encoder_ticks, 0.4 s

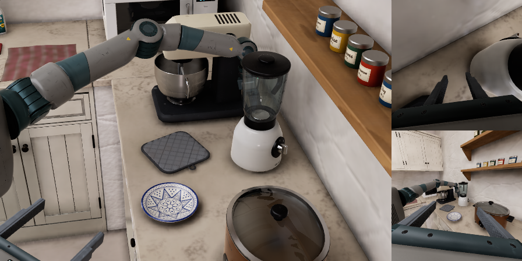R joints 57 33 -21 108 -58 72 -20, 538 -67 382, -13 99 -11, 98 10 -18, 128. L joints -40 102 13 47 -52 64 -21, 469 898 69, 30 0 -95, 38 -92 12, 56. Torso joints 713. Camera 1135 -561 1129, -44 69 -58, 83 55 2
2697,2420,1811,3273,1386,2870,1822,128,1592,3206,2198,2583,1462,2772,1807,56,713

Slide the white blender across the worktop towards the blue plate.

2698,2420,1812,3273,1387,2870,1823,128,1328,3264,2271,2461,1707,2763,1682,56,713
